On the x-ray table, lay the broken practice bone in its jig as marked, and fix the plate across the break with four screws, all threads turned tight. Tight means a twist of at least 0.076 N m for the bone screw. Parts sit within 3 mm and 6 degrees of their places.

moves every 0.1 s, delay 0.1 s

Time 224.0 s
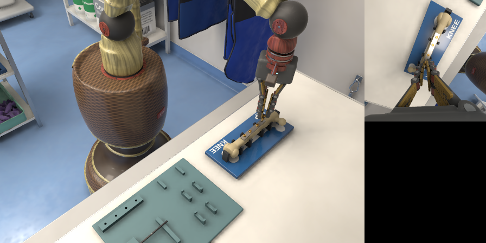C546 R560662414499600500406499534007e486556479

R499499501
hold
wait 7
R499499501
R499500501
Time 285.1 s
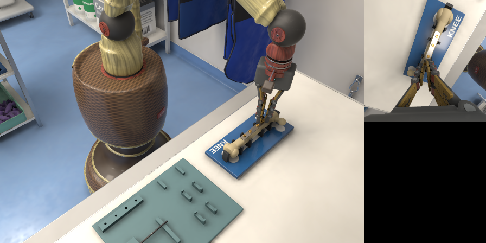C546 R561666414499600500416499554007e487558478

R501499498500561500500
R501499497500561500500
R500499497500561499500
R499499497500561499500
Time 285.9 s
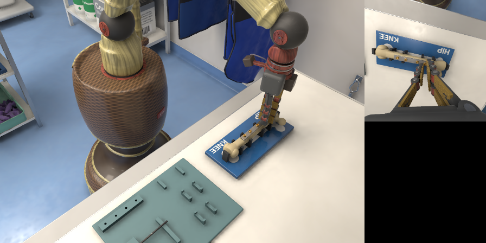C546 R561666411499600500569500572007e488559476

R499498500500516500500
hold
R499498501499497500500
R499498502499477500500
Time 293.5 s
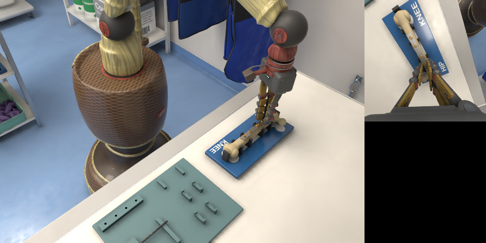C546 R562666413500600500448499586013e487558478

R497498502499442500500
R497498502499461500500
R498498502500484500500
hold
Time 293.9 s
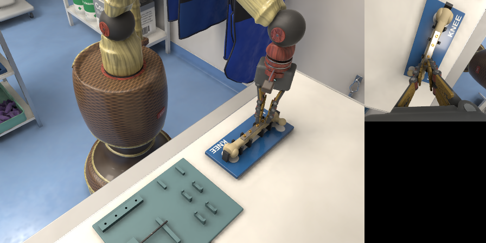C546 R561666414500600500406500534013e487558478

R499498500
R499498500500501500487
hold
hold
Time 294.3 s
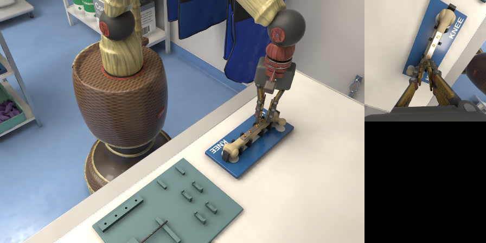C546 R561666414499600500406499534013e487558478

hold
hold
hold
hold
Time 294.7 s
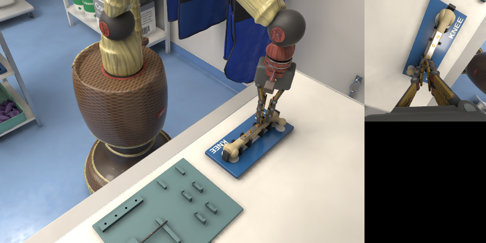C546 R561666414499600500406499534007e487558478

hold
R499498501500502500500
R500498500500522500500
R501498499500545500500
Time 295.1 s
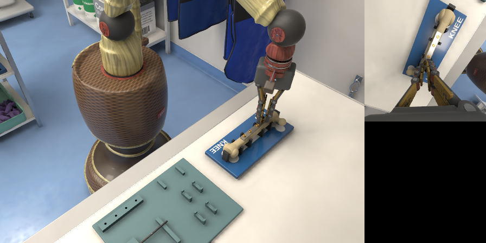C546 R561666414499600500408499538006e487558478

R502499498500558500500
R501499498500561500500
R500499497500561500500
R500499497500561499500
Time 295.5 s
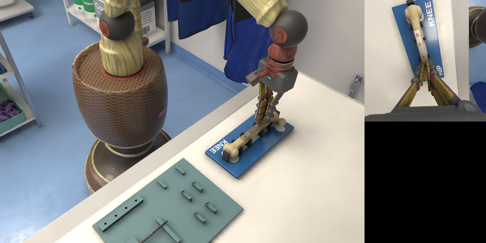C546 R562666413499600500466499594006e488558477

R499499497500561500500
R498499497500561500500
R498499498500561500500
R497499498500558500510
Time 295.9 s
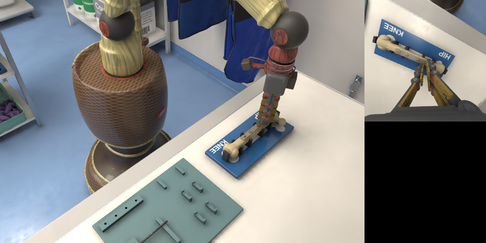C546 R561667411499600501552500585006e488559476

R498498499500539500507
hold
R499498501499503500500
R499498501499498500500
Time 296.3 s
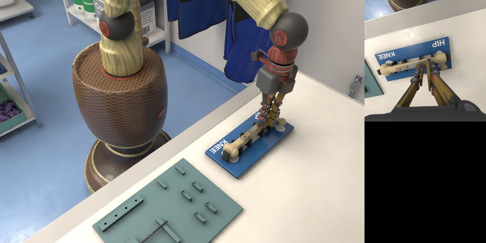C546 R561666411499600501584500554011e488559476

R500498502500480499500
R501498502500460500500
R501498503500449500500
R501498504500447500500
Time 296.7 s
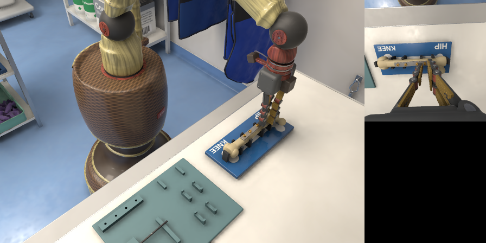C546 R561666411499600500559500581013e488559477

R500498504500447500500
R499498503500447500500
R498499503500447500500
R498499503500447500500
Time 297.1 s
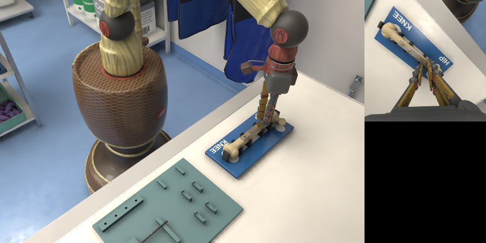C546 R562666413499600500495500600013e488558477

R498498503499447500500
R498498503499449500500
R498498502500466500500
hold
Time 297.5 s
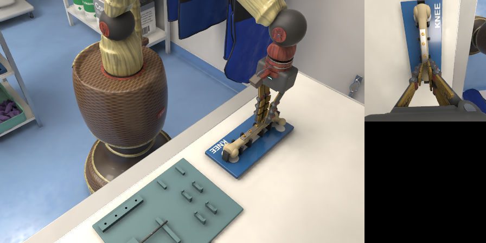C546 R561666414499600500422500563013e487558478

R499499500500498500500
R499499501
hold
hold
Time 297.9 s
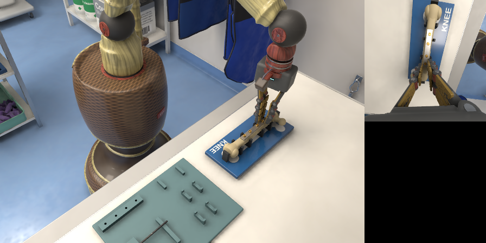C546 R561666414499600500419499559013e487558478

R498498500500497500500
R498498500500495500487
hold
R499499501500499500500
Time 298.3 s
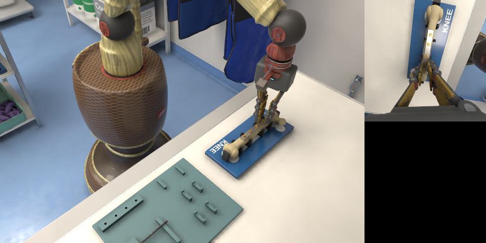C546 R561666414499600500417499555013e487558478

hold
hold
hold
hold
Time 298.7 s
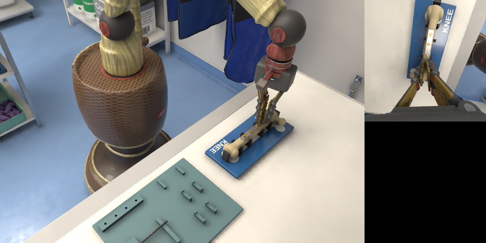C546 R561666414499600500417499555007e487558478

hold
R499498501500502500500
R500498500500517500500
R501498499500533500500
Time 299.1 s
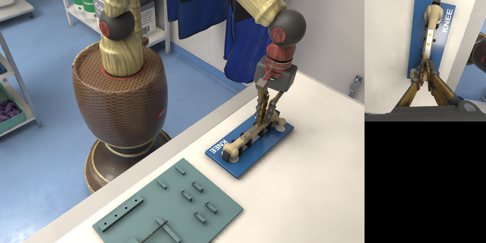C546 R561666414499600500422499563006e487558478

R501498499500541500500
R500498499500541499500
R500498499500536499500
R500499499500531500500
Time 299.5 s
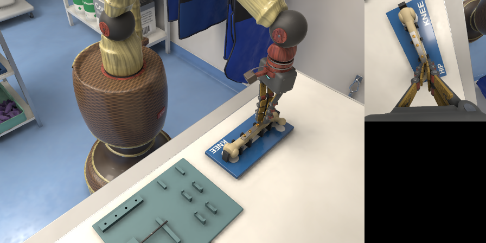C546 R561666413500600500469500595006e487558478

R500499499500528500500
R499499499500527500500
R499499499500527500500
R499499499500526500500
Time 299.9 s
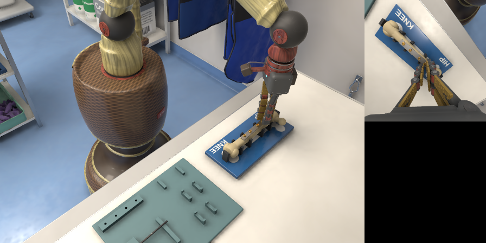C546 R562667412499600500509500600006e488559477

R499499500500517500500
hold
hold
R499499501500500500510
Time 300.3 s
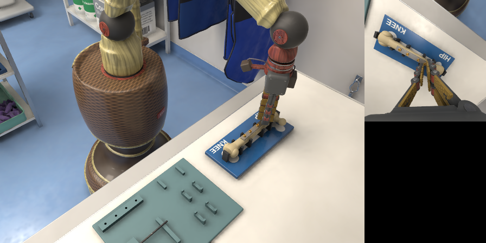C546 R562667412499600500523500597007e488559477

R499499501500500500506
hold
R499498501
hold
hold
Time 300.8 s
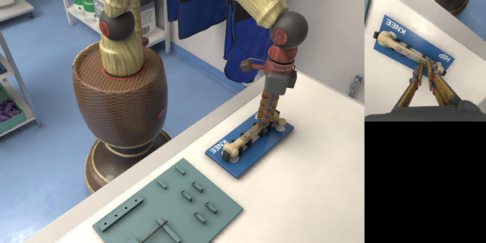C546 R562667412499600500523500597013e488559477

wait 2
R499497500
R499495500
R497492498500503500500
R495491496500506500500
